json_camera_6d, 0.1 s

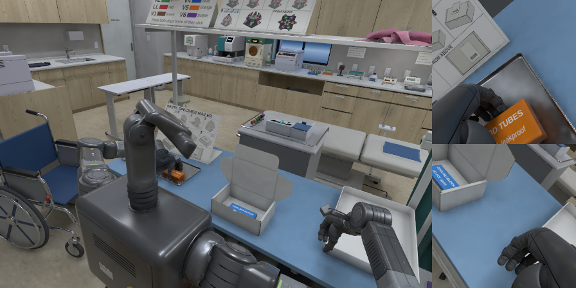R 353 321 814, -23 89 39, 15 -36 92, 34, tips 15 22 124, 21 71 125, 4 71 125, -12 72 122, -27 74 109. L -224 163 1367, -4 89 45, -50 37 -79, 68, tips 15 -5 125, 21 -88 125, 4 -89 125, -12 -89 122, -27 -90 109. Base. Camera 788, 4 -89 -45
{"right": {"position": [0.353, 0.321, 0.814], "rotation": [-0.961, -0.271, 0.056, 0.155, -0.360, 0.920], "gripper": 0.034, "thumb": [0.015, 0.022, 0.124], "index": [0.021, 0.071, 0.125], "middle": [0.004, 0.071, 0.125], "ring": [-0.012, 0.072, 0.122], "little": [-0.027, 0.074, 0.109]}, "left": {"position": [-0.224, 0.163, 1.367], "rotation": [0.865, 0.257, -0.430, -0.499, 0.367, -0.785], "gripper": 0.068, "thumb": [0.015, -0.005, 0.125], "index": [0.021, -0.088, 0.125], "middle": [0.004, -0.089, 0.125], "ring": [-0.012, -0.089, 0.122], "little": [-0.027, -0.090, 0.109]}, "base": [0.000, 0.000, 0.000]}

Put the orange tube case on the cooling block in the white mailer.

{"right": {"position": [0.353, 0.321, 0.814], "rotation": [-0.961, -0.271, 0.055, 0.155, -0.360, 0.920], "gripper": 0.034, "thumb": [0.015, 0.022, 0.124], "index": [0.021, 0.070, 0.125], "middle": [0.004, 0.071, 0.126], "ring": [-0.012, 0.072, 0.121], "little": [-0.027, 0.074, 0.109]}, "left": {"position": [-0.225, 0.162, 1.366], "rotation": [0.866, 0.257, -0.430, -0.499, 0.368, -0.785], "gripper": 0.062, "thumb": [0.015, -0.010, 0.125], "index": [0.021, -0.083, 0.125], "middle": [0.004, -0.083, 0.125], "ring": [-0.012, -0.084, 0.122], "little": [-0.027, -0.085, 0.109]}, "base": [0.000, 0.000, 0.000]}
